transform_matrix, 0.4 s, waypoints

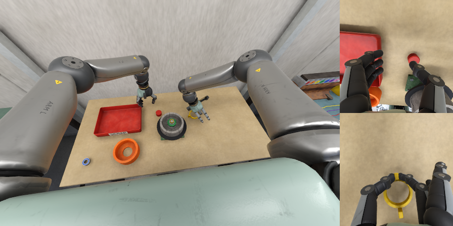R 569 -282 52, 11 -46 -88, -96 -26 1, 2, tips 0 -10 143, 23 89 140, 0 10 146, -23 78 145. L 648 80 113, 0 2 -100, 0 -100 -2, 60, tips 0 39 145, 23 -38 146, 0 -38 147, -23 -38 146. Base. Head -7 56. Camera 127 -10 737, 55 -7 -83, -13 -99 0
right matrix: 0.238 -0.965 0.115 0.569 -0.848 -0.264 -0.460 -0.282 0.474 0.012 -0.881 0.052; gripper: 0.002; thumb: 0.000 -0.010 0.143; index: 0.023 0.089 0.140; middle: 0.000 0.010 0.146; ring: -0.023 0.078 0.145
left matrix: 1.000 -0.001 0.004 0.648 -0.002 -1.000 0.025 0.080 0.004 -0.025 -1.000 0.113; gripper: 0.060; thumb: 0.000 0.039 0.145; index: 0.023 -0.038 0.146; middle: 0.000 -0.038 0.147; ring: -0.023 -0.038 0.146
base: 0.000 0.000 0.000
head: -0.130 0.979

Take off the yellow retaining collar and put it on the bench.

right matrix: 0.260 -0.963 0.071 0.572 -0.843 -0.262 -0.470 -0.281 0.471 0.063 -0.880 0.033; gripper: 0.000; thumb: 0.000 0.022 0.120; middle: 0.000 -0.041 0.102
left matrix: 1.000 -0.001 0.004 0.648 -0.001 -1.000 0.026 0.080 0.004 -0.026 -1.000 0.113; thumb: 0.000 0.040 0.145; index: 0.023 -0.039 0.147
head: -0.132 0.977
